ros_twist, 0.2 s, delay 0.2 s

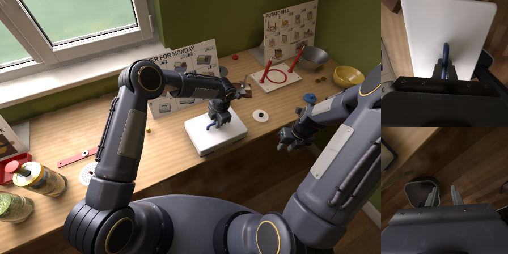R 419 -360 104, 0 0 -100, -1 -100 0, 32. L 520 -75 97, 0 0 -100, -86 -50 0, 11. Base. Head 5 57. Camera 44 4 797, 54 5 -84, 9 -100 0

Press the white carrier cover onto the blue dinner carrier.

right_twist: {linear: {x: 0.000, y: 0.000, z: 0.000}, angular: {x: 0.00, y: 0.00, z: 0.00}}
right_gripper: {position: 0.032}
left_twist: {linear: {x: 0.000, y: 0.000, z: 0.000}, angular: {x: 0.00, y: 0.00, z: 0.00}}
left_gripper: {position: 0.025}
cmd_vel: {linear: {x: 0.000, y: 0.000}, angular: {z: 0.00}}
head: {pan: 0.00, tilt: 0.00}
